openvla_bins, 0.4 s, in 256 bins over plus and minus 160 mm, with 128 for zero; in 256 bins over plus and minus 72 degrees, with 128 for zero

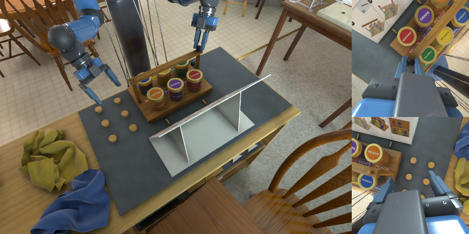R -260 -96 718, 45 69 56, -54 71 -44, 94. L 102 -309 820, -16 82 55, -89 -37 29, 21. Base. Camera 723, -4 -54 -84

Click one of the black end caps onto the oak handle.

128 128 128 128 128 128 254 128 124 122 128 128 128 94 128 128 128
